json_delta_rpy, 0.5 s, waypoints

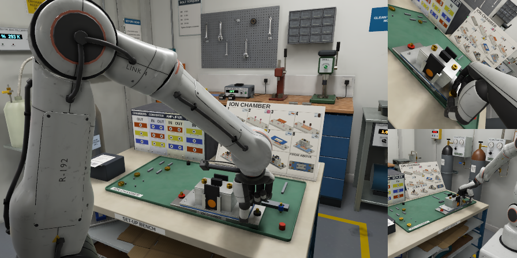R 530 -184 26, 0 0 -100, 99 17 0, 10, tips 24 43 155, 25 89 156, 9 61 105, -14 57 94, -30 56 84. Base. Camera -169 -343 491, 88 40 -27, 40 -91 -3

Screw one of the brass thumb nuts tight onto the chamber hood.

{"arm": {"position": {"x": 2.3, "y": -0.8, "z": -1.3}, "rotation": {"roll": 0.5, "pitch": 0.0, "yaw": 0.5}, "grip": 0.05, "thumb": {"thumb_x": 1.0, "thumb_y": 1.0, "thumb_z": -1.0}, "index": {"index_x": 1.1, "index_y": -5.6, "index_z": -0.1}, "middle": {"middle_x": -0.1, "middle_y": 0.2, "middle_z": 0.3}, "little": {"little_x": -0.2, "little_y": 0.0, "little_z": -0.7}}}
